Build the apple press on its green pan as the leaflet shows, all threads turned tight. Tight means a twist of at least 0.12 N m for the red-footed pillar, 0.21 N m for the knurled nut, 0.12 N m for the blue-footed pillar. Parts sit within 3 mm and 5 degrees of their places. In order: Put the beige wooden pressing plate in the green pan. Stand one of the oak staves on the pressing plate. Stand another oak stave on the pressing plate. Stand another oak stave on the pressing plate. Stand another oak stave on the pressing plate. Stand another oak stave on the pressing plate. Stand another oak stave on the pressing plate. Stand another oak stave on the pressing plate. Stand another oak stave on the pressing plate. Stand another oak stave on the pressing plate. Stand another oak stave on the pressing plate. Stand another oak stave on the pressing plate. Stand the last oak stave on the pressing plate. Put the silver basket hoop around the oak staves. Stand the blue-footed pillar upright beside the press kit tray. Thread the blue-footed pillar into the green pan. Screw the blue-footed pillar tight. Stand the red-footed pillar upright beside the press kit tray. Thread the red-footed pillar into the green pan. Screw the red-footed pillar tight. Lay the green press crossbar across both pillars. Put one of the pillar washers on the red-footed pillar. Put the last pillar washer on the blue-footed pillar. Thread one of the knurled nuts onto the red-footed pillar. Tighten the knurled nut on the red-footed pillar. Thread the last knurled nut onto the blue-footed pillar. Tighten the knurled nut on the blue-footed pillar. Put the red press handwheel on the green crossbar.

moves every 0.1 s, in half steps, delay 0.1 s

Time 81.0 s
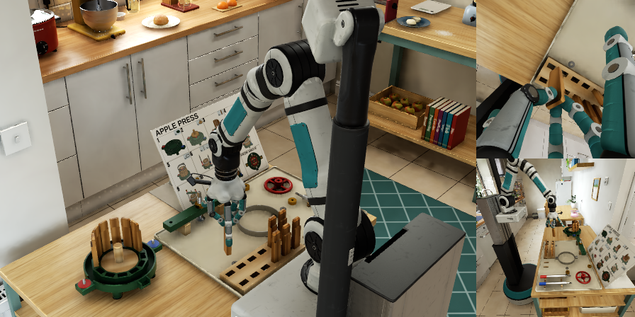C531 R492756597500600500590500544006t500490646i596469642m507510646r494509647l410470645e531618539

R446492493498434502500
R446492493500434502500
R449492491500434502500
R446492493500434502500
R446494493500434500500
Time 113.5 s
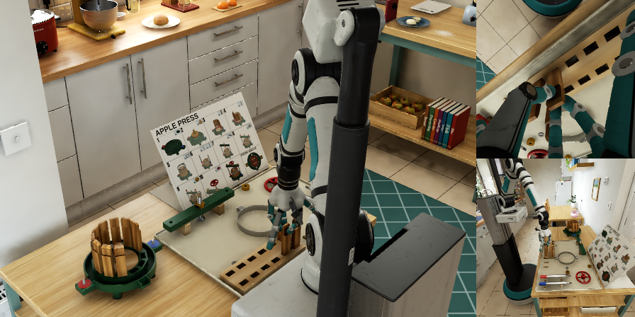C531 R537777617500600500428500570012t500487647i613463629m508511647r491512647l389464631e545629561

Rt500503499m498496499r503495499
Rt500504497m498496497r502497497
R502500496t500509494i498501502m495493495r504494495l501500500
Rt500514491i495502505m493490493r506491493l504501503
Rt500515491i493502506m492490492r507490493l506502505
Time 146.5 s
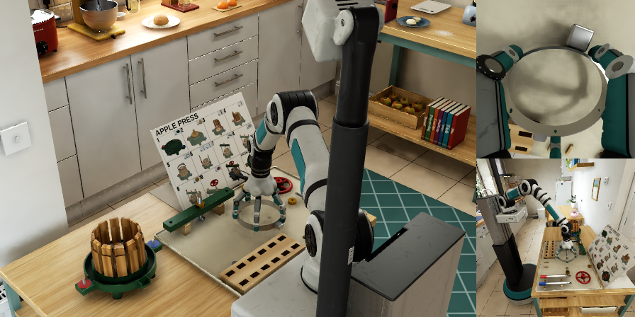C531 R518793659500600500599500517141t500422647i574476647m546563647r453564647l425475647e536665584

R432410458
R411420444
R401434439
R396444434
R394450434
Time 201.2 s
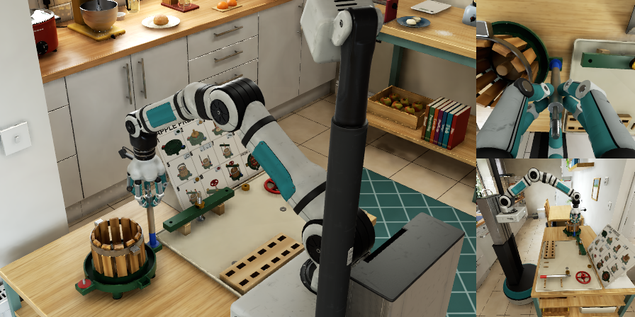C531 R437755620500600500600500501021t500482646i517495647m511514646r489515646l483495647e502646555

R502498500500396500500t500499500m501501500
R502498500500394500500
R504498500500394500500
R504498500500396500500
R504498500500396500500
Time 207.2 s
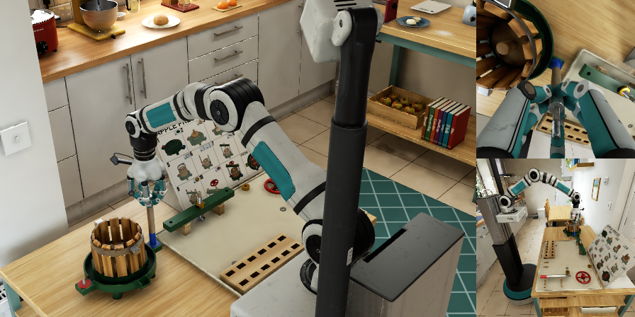C531 R437755620500600500597500523014t500485646i514492646m512510645r496514646l486499646e502646555

R504496500500528500500t500523485i472516477m475480478r510470478l531500479
R504496500i474517477m475481478r509469478l532497478
Rm474482478r508469478l532496478
Rt501523485i475519477r507468478l532495478
hold
Ri475520477m473483478r506468477l533493477
hold
R504494500t501523484i475521477m473484478r506467477l533492477
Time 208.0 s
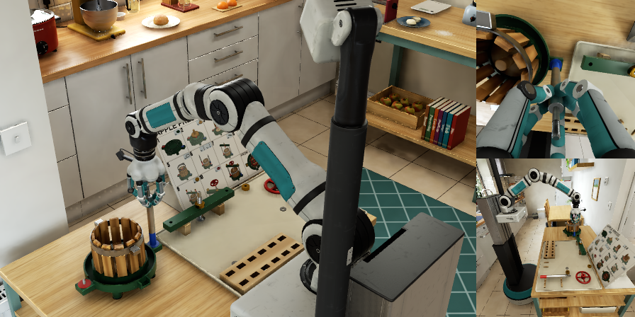C531 R437755620500600500600500501014t500485646i513492645m512509645r496514646l486500646e502646555

Rt501523484i476522477m472484478r505467477l534491477
Rt501523485l534490477
Rt501523485i476523477m472485479r505466477
Rt501523485m471485479r504466477l534489477
Rt501520488i483518486m478492487r500474487l527490486
Rt501500500i500511498m487497495r497485494l508487498
Rt500467508i547493508m511529508r476517507l460479508
Rt500435504i580477497m530547507r461549505l421475496
Rt500435498i588467482m542555501r462554502l408478481
Rt500461493r477537496
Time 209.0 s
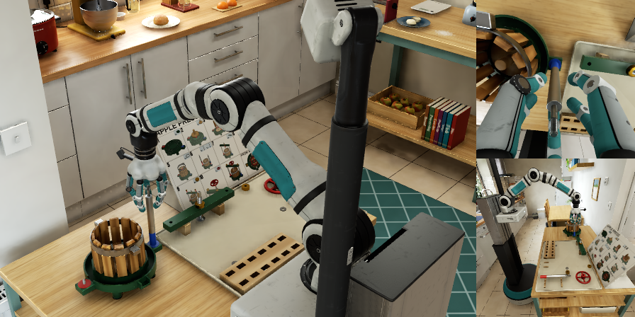C531 R438754620500600500600500500068t500452655i553487654m521533653r475530653l451479655e502646555

Rt500482494m517522493r487518494
Rt500492497i511496491r492511495l488497491
hold
hold
R504480500t500507500i501500499m499498499r501499499
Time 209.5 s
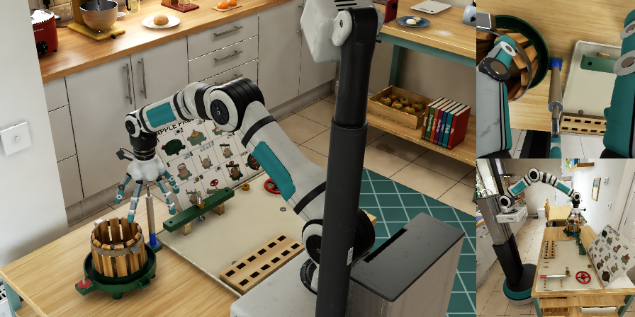C531 R437755620501600500600499500158t500409647i612463630m552572647r448571647l388463630e502646555

R508458501500496500500t500511500m496495500r503495500
R525428508500480500500t500512500m495493500r505493500
R548408519500462500500t500510500m494492500r506492500
R573408533500440498500t500507500m494492500r506492500
R595424541500422498500t500505500m494492500r506492500
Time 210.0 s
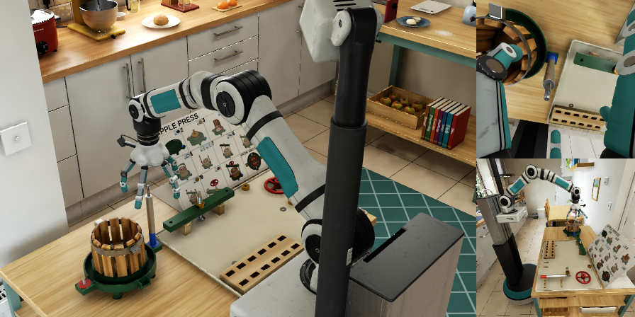C531 R442741622500600500599500515142t500423647i613463629m547564647r453564647l387463629e507639553

R602444546498414496500t500504500m494492500r506491500
R604458546498412496500t500505500m494491500r506491500
R602470546498412496500t500506500m494491500r506491500
R602476546498414496500t500507500m494491500r506492500
R604484544497414494500t500508500m493491500r507491500
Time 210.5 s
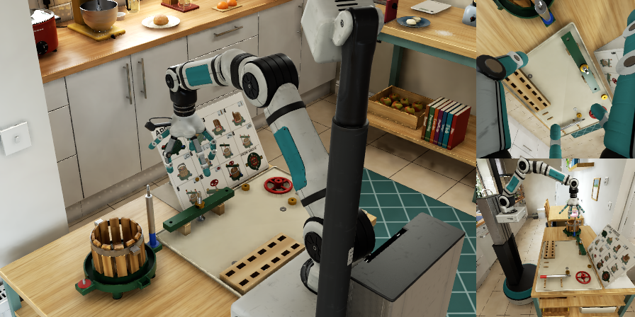C531 R468727634502600501560498580115t500432647i613463629m538551647r462551647l387463629e520630553

R604490544496412496500t500508500m493491500r507491500
R602496546494412495500t500508500m493491500r507491500
R602500546494414495500t500508500m493491500r507491500
R602506546494414495500t500508500m493491500r507491500
R602510544494414495500t500509500m493491500r507490500
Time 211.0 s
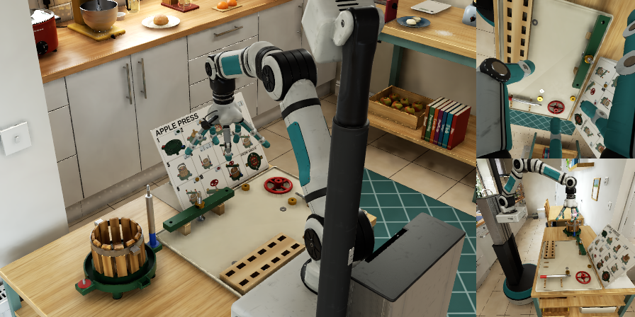C531 R496725646505600500483501599084t500444647i613463629m528538647r472538647l387463629e530630557

R602516544494414497500t500510500m493490500r507490500
R600522543492412497500t500511499m493490499r507490499
R600526543492412497500t500511499m493490499r507490499
R600534543492414497500t500511500m496495500r503495500
R600540543492414497500t500511500m497496500r503496500
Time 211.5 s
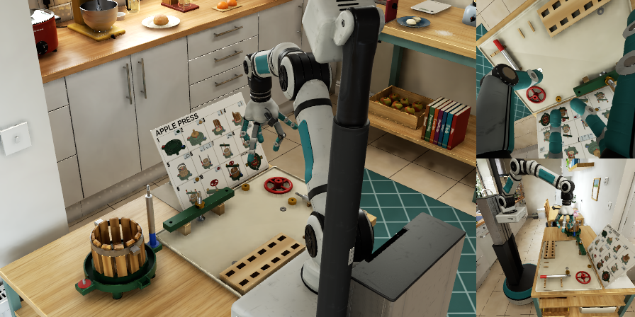C531 R524730659508600499417507555050t500460646i613463629m517524647r483523647l387463629e540634565

R600550543490412499500t500511500
R600562543490412499500t500502499m498497499r502498499
R599574541490414499500t500501500m500499500r501499500
R593588539490418499500t500502500
R583602534492426501500
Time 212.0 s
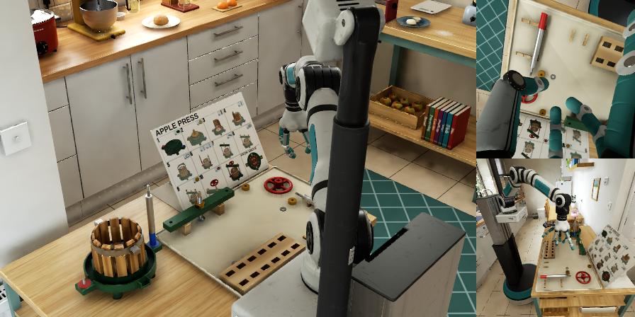C531 R551746671510599496403509477036t500471646i613463629m514519646r486519646l387463629e550648577

R570614529494438501500t500504500
R552618521496452500500t500507497i497501502m495494497r504494497l501500501
R531618513498468500500t500500501i500500501m499500500r499500500l500500499
R516602505500482500500t500500501m501501500r499501500
R506572501m502503501r498503501
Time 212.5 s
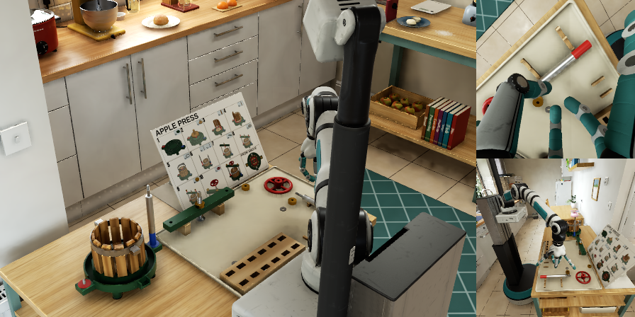C531 R568776679512599495428505431027t500477645i611464630m512517645r488517645l388463630e557673588

R500540498i501500499l498499498
R498516496l498499498
hold
Rl496499496
R500498498500498500500
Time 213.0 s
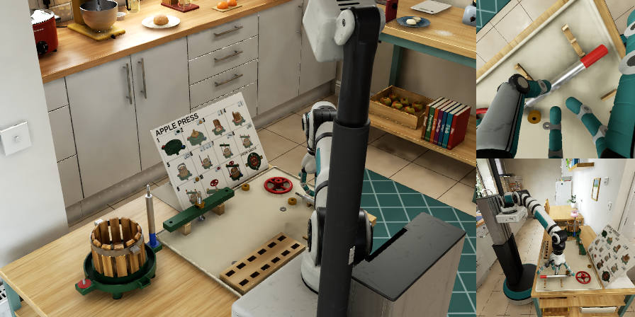C531 R569787679512599495430505429032t500476647i613464629m514519646r486519646l391464632e557681590

hold
R500498498500500500500
hold
hold
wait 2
R497498494
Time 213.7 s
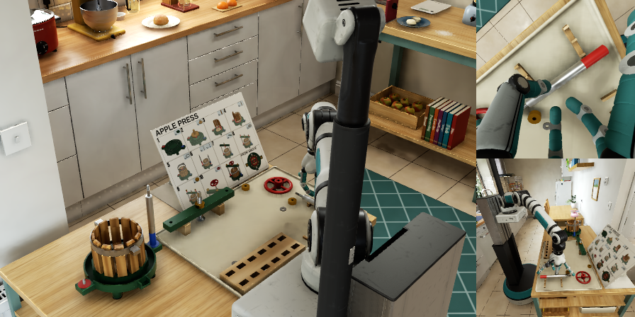C531 R569787679512599495430505429032t500476647i613464629m514519646r486519646l390464632e557681590

hold
hold
hold
R500510496
R500524498
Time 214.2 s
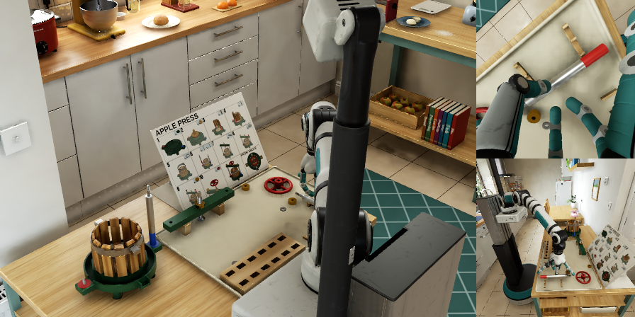C531 R568788679512599495430505429032t500476647i613464629m514519646r486519646l390464632e557681590

R500542498
R500550498
R500544496
R500528498
hold
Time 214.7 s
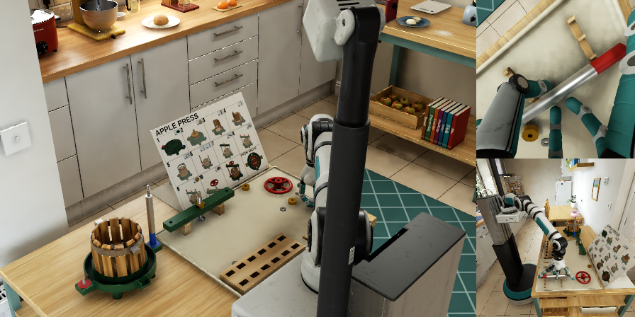C531 R568799679512599495430505429032t500476647i613464629m514519646r486519646l390464632e557690591

R500502496
hold
hold
R500496498t500502500m499499500r501499500l497499497
Rt500505500m498496500r503497500
Rt500505500
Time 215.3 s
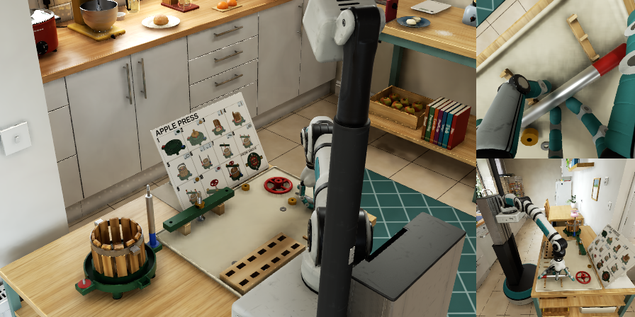C531 R568800679512599495430505429030t500477647i613464629m514519646r486519646l390464632e557692591

Rt500505500m497496500r503496500
Rt500505500m497496500r502496500
Rt500505500m498498500r503496500
Rt500504498i500500501m498497498r502497498
Rt500513492i498501502m493490493r506491493l500500499
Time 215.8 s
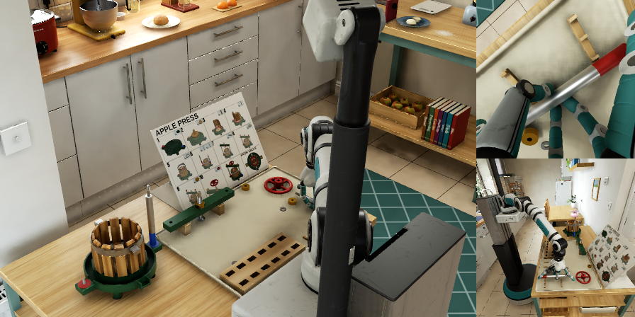C531 R568800679512599495430505429021t500483648i613464629m511516647r489515647l390464632e557691591

Rt500521486i494502505m489484489r510485489l503501503
Rt500522484i494502505m489483488r511484488l505502504
R500492498t500522485i494502505r510483489l505502504
R498480498t500521486i494502505l505502504
R498462498502502500500i494502505l506502504
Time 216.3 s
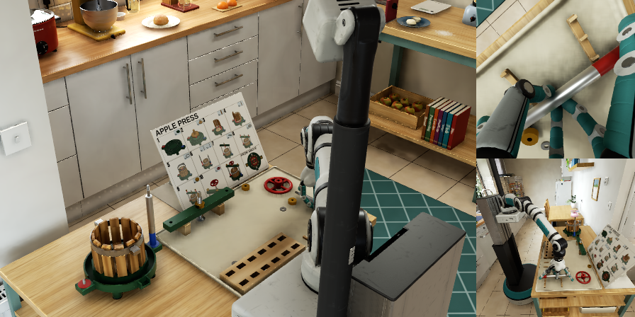C531 R568800679512599495430505429017t500485645i606466635m509515646r492514645l396466637e557691591

R490442495508504503500i494502504m491482489r508483490
R482430494518506506500i493502504m492482489l504501502
R470432493527508509500i493502504l505501503
R461444490535512513500i493502504l506502503
R455452490539514516500i494502503m493482489
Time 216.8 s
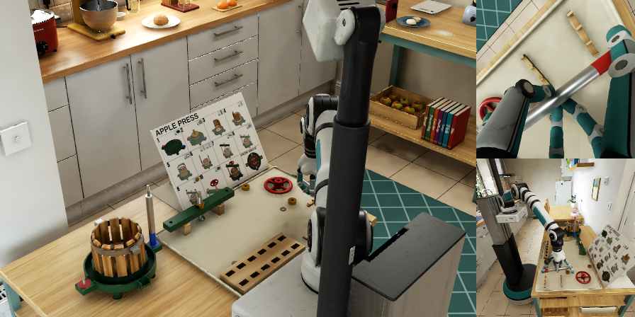C531 R563785679507599510426512434016t500485646i596469641m508514646r492514645l404469642e556670587

R451458491543514516500i494502503r507483489l504501502
R447462491545514514500l504501502
R447468489545516512500
R447472491545516514500
R445476491545514516500m493481489r506482490
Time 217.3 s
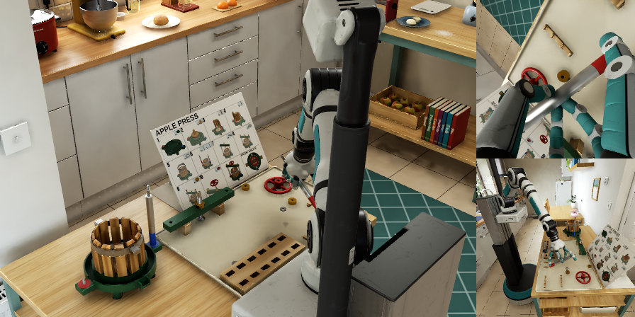C531 R549775678499587549415525453016t500485646i590471645m509514646r492514645l410471645e552648577

R447478491545512518500
R444482493544512522500
R444484493546510526500
R444488493546508526500
R444492493544506528500m494481488r505482489
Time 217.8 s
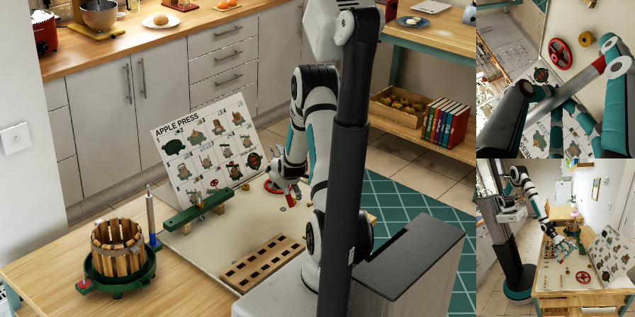C531 R534770677491559580406522473016t500484646i589471645m509514646r492514645l411471645e546645575

R444498495543504532500
R444506495545500534500
R448514493543498534500
R465524493530498525500m495481489r504482490
R482528496517500514500
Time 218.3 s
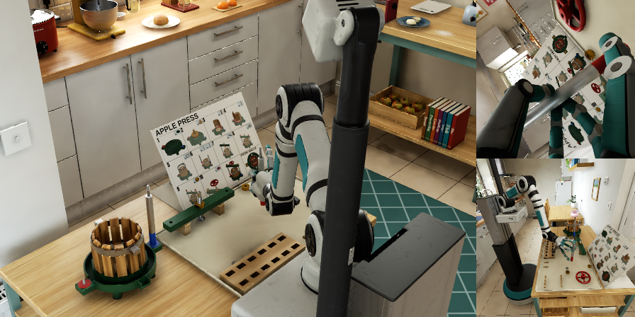C531 R519771677481521596402503480016t500484646i589471645m509513645r492513645l411471645e538660582

R494516497
hold
R500496498
hold
hold
hold
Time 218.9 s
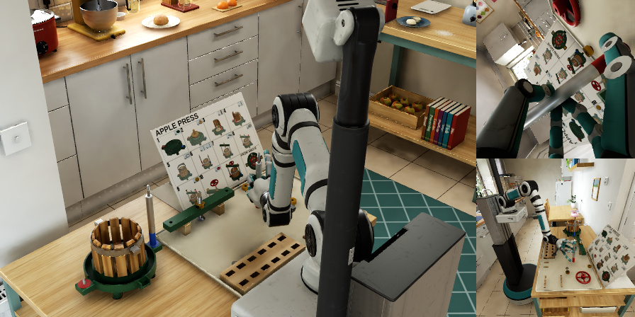C531 R518774677481516597402500480016t500484646i589471645m509513645r492513645l411471645e536668585

Rm496481490r503482491
R502498500
hold
hold
hold
R500504496498500500500
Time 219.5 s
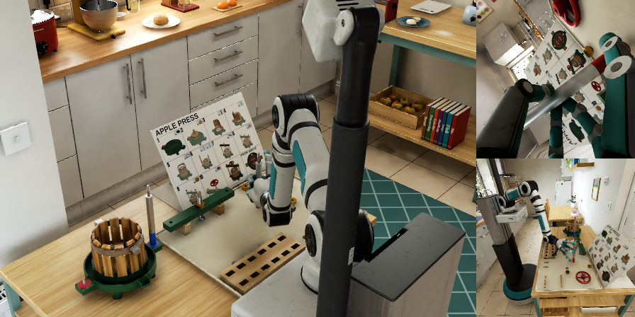C531 R518775677481516597402500480016t500484646i589471645m509513646r492513645l411471645e537668585

R500510496494500499500t500523485m496481489r502482490
R500510498
R500506498
R500506498
R500502498
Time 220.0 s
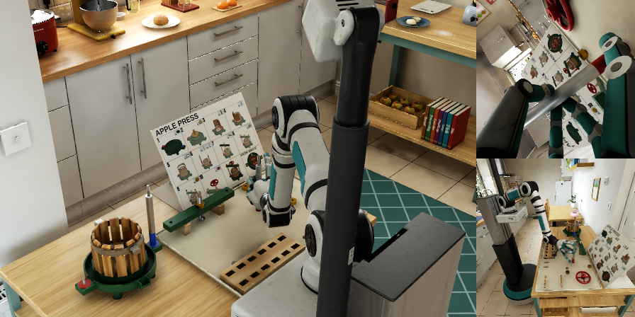C531 R518777677481519596402500480016t500484646i589471645m509513645r492513645l411471645e536669585

Rm497481490r501482491
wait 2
Rt500515491m496487493r503488493
Rt500499501i499500501m509502503r490503503l501501500
R502500498t500463508i497501501m526530508r475529508l502501501
Rt500438504i497501502m537549505r461552504l503501501
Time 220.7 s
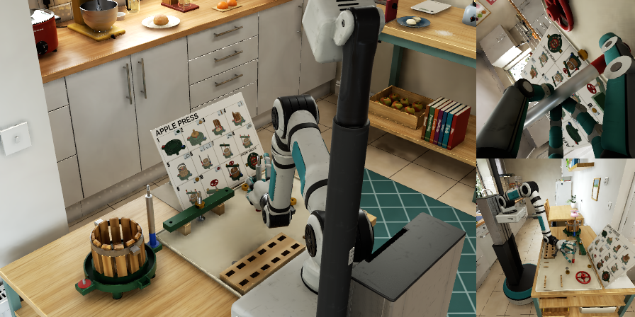C531 R518778677481519596402500480018t500482647i589471645m509513646r491513646l411471645e536669585

Rt500442499i497501501m529546500r467550498
Rt500464493m519531495r480532494
Rt500483494m512519493r490516494
R500498498t500492497m507511496r495508497
hold
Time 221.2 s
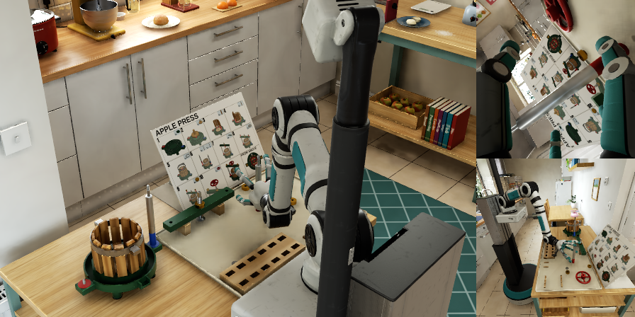C531 R518778677481519596402500480154t500414648i585472647m549567649r450569648l414472646e536669585

Rt500498499
R500498496t500503500i499500500m500499500r501499500l502500500
R503494484t500508500i495501500m497496500r503496500l505501500
R507490469t500511500i492502500m496493500r505494500l508502500
R511470449496500498500t500510500i491503500m495492500r505493500l509503500
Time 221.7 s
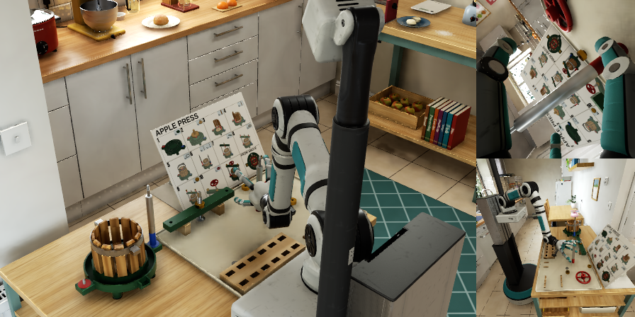C531 R518778676481519596402500480158t500414647i583473647m552571647r449571647l417473647e536669585

R514448433492500497500t500508500i491503500m494492500r506492500l509503500
R512428437484500497500t500506500i491503500m494492500r506492500l509503500
R511422449474498496500t500504500i490503500m494492500r506491500l510504500
R507428467466498495500t500504500i489504500m494492500r506491500l511504500
R504440482465500493500t500505500i489504500m494492500r506491500l511504500
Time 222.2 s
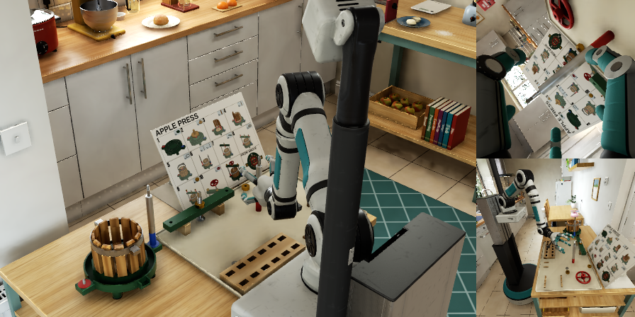C531 R521764661481531593402500480129t500427647i568478647m543558647r458558647l432477647e539647575

R500450496463500493500t500507500i490504500m494492500r506491500l511503500
R500456504463500493500t500508500i490503500m494492500r507491500l511503500
R501460510465500493500t500508500i489503500m494491500r507491500l511504500
R499464514465500493500t500508500i489503500m493491500r507491500l511504500
R498468518463500493500t500508500i489504500m493491500r507491500l511504500
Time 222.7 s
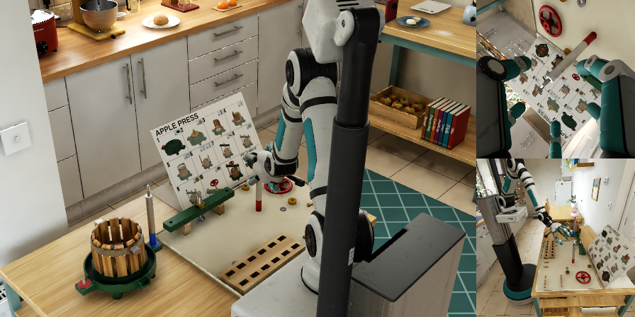C531 R521753660484560578402500480100t500438647i552483647m533546647r467545647l448483647e542628559

R496472518463500493500t500509500i489504500m493491500r507491500l511504500
R496474520463500493500t500510500i489504500m493491500r507491500l511504500
R496476524463500493500t500510500i489504500m493490500r507490500l511503500
R496478526463500493500t500510500i489504500m493490500r507490500l511503500
R497482528463500491500t500511500i489504500m493490500r507490500l511503500
